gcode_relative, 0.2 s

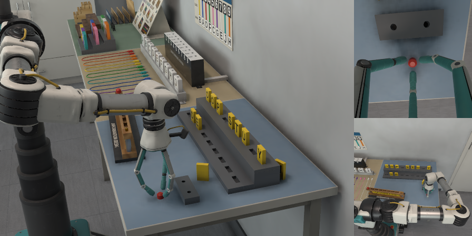R 358 -456 25, 0 -1 -100, -56 -83 0, 30, tips 0 -21 199, 18 10 200, -19 11 200. Base. Camera 140 -1666 813, 21 89 -42, 97 -25 -6

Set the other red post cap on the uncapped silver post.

G91 G1 X0.2 Y-0.2 Z-5.9 A0.0 B0.0 C0.0 S29.6
